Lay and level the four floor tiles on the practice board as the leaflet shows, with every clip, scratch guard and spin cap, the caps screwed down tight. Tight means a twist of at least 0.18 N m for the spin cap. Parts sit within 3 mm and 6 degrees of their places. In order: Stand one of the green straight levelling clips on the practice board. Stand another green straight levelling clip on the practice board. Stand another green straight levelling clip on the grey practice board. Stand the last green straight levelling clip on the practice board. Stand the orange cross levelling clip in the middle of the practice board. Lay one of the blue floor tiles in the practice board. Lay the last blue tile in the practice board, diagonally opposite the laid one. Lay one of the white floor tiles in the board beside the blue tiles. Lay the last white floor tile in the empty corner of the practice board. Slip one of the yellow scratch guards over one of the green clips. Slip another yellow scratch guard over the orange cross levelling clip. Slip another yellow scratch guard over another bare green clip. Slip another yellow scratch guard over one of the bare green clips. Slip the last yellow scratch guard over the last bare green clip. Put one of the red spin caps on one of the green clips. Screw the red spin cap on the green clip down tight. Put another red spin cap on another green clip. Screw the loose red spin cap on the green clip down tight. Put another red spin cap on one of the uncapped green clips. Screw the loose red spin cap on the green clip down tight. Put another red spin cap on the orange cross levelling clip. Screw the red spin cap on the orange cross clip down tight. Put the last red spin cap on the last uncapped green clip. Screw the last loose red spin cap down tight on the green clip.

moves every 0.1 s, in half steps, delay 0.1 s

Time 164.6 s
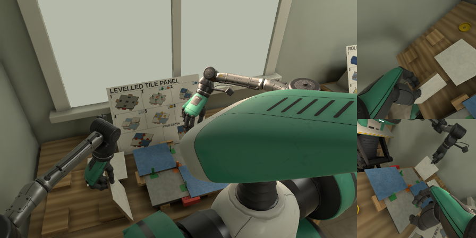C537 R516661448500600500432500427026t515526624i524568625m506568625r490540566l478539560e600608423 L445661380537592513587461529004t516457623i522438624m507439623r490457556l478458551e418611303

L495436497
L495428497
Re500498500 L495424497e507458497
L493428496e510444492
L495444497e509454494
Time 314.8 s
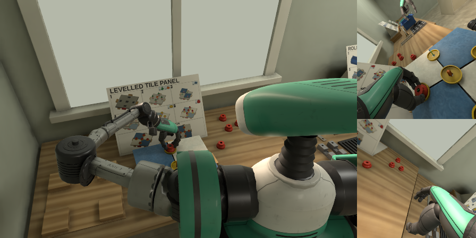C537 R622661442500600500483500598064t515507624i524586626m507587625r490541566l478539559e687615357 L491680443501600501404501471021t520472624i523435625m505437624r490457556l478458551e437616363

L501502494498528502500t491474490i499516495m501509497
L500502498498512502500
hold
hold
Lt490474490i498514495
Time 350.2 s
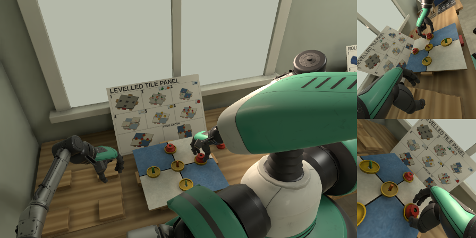C537 R522679427500600500444500583036t515521624i524572625m506573626r490540566l479539559e606591437 L443668393500600500442500419042t515482625i523425626m507425625r490460566l479460559e437615293

R500502502500506500500t500504500i500495500m500494500
R500502502500506500500t500505500i500495500m500494500
R500502500500506500500t500501500i500495500m500494500
R500502500500508500500i500495500m500499500
R500502500500532500500i500495500m500500499
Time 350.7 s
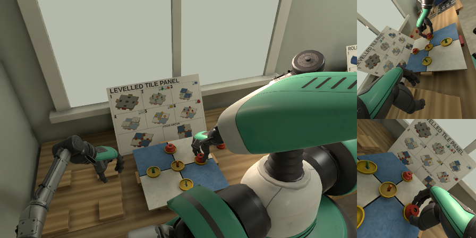C537 R522679427500600500449500586026t515524625i524564625m506565626r490540566l479539559e604591437 L443668393500600500442500419042t515482625i523425626m507425625r490460566l479460559e437614293

R500502500500574500500t500504499i499499500m500497499
R500502498500602500500t501510498i499497499m500494498l500500499
R500502498500612500500t502513497i499496498m500493498r500500497l500500497
R501502496498612500500t502514497i499495498m500492497
R501502496498612500500t503514497r500500497e425528489
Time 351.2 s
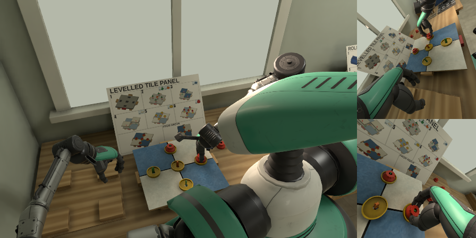C537 R522680427500600501521499598024t514525624i524562625m506565626r490540564l478539558e584595436 L443668393500600500442500419042t515482625i523425626m507425625r490460566l479460559e436615293

R501504496498614500500t503515497i499494499m499490497r500500497l501501498
R501504496498614500500t503516496i499494498m499489496l501501498e448510486
R498502498498614500500i498493498r500500497l501501498
R498502498500614502500t503517495i498492497r500501497l500500498
R498504498498612502500t503518495m500488495l500500498e497526505
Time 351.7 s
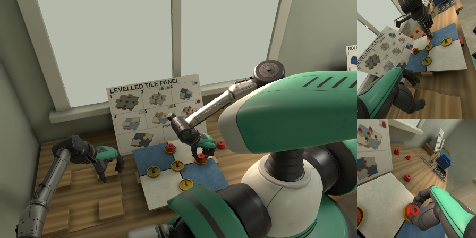C537 R523680427501600501594499533023t515526624i524563625m506566626r490540560l479541554e572600434 L443668393500600500442500419042t515482625i523425626m507425625r490460566l479460559e437614293

R498504500498612502500
R498504500500614502500m500488496r500501498l500501498
R498504500500614502500
R498504502500614502500
R498504502500614502500t502518495m499489496r500501499
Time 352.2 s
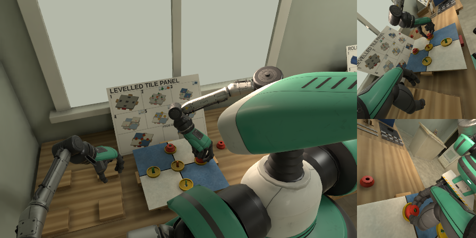C537 R522680426501600500578499438023t515526624i524563625m506565625r490542557l478541551e579606438 L443668393500600500442500419042t515482625i523425626m507425625r490460566l479460559e437614293

R499504504499614504500
R499504504499614504500
R499504504500614502500
R499504504500614502500
R499504504502614502500
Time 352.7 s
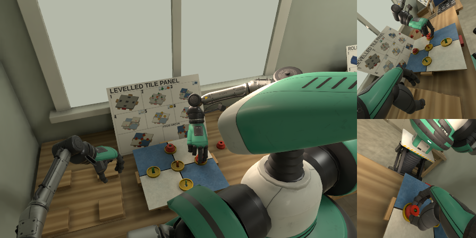C537 R522680426501600499488499401023t515526624i524562625m506565625r490543556l478541551e601606441 L443668393500600500442500419042t515482625i523425626m507425625r490460566l479460559e437614293

R501504504502616502500
R501504506500610502500e579466481 Le500500502
R501504506500600502500
R501502504500588500500
R502502502500556502500
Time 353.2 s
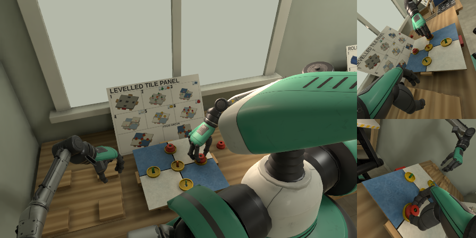C537 R522680426500600500412500453023t516526624i524563625m506565625r490543556l478541551e618596437 L443668393500600500442500419042t515482625i523425626m507425625r490460566l479460559e437614293

Rt500518495
hold
hold
R502502502502496498500t500513497i499494498m500491497
R502500502502490498500t500505499i500498499m500497499
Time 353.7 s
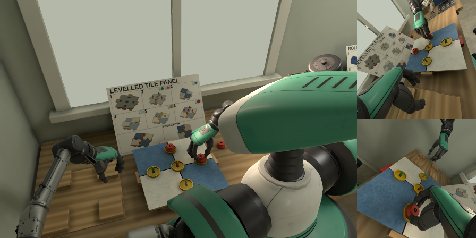C537 R522680426499600500406499467023t515526624i524563625m506565625r490543556l478541551e619594436 L443668393500600500442500419042t515482625i523425626m507425625r490460566l479460559e437614293

R502498502500478498500t500499500i500501500m500501500
R502494500500462500500t500499500i500501500
R500494500500434500500t500498500i500501500m500502500
R500496500500408498500t500498500i500502500m500503500
R498500498500392498500t500495500i500507500m500506500r500499501l500499501
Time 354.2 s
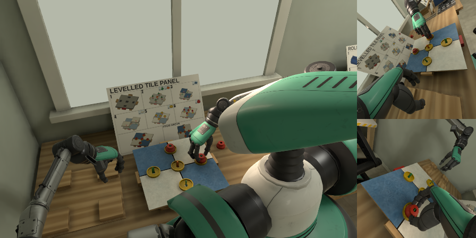C537 R522679427500600500431500428028t516524625i524566625m506567625r490543556l478541551e615603439 L443668393500600500442500419042t515482625i523425626m507425625r490460566l479460559e437614293

R498500498498388500500t499497500i499507500r500499504l500499504
R500500498498390500500i500505500l500499503
R500500498500390498500r500499507l501499506e400508500
R500500498502390498500m501500500
R500498498502390498500t500501500r500499505l501499504
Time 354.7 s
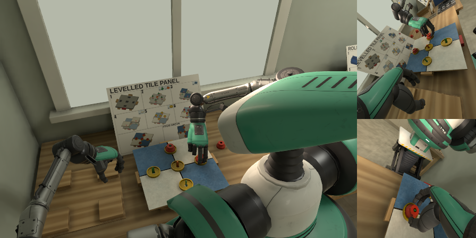C537 R522679426499600499524500403037t515521625i524573625m506572625r490541564l479539558e591608441 L443668393500600500442500419042t515482625i523425626m507425625r490460566l479460559e436615293

R500498498502390498500r500500502e422490482
R500500500502390498500
R502500500502390498500
R502500500502390498500
R500500502504388499500e465462479
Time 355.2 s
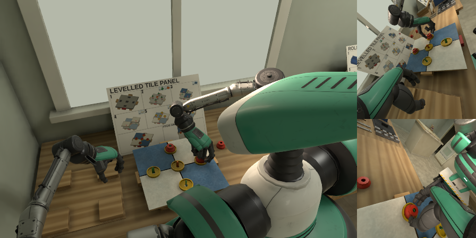C537 R523679426500600499594500467036t515521625i524573625m507572625r490540566l479539559e575606437 L443668393500600500442500419042t515482625i523425626m507425625r490460566l479460559e437615293

R500500502504388499500e476450479
R502498502504390499500 Le500494500
R502498502502390500500
R500498502502390500500
R500500500502390500500e531466500
